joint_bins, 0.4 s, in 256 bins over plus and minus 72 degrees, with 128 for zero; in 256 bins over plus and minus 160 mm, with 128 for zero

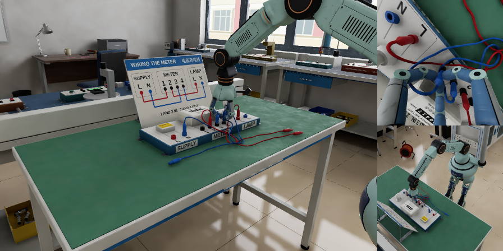R joints 12 49 70 -7 48 -106, 609 -165 62, 7 -14 -99, -14 98 -15, 10, tips 0 -14 132, 12 7 132, -10 5 132. Torso joints 272. Base. Camera 27 742 423, 61 -71 -35, -76 -65 2

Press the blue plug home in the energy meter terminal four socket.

127 127 131 123 124 133 0 128 129 128 127 128 128 128 128 128 128 128 128 128
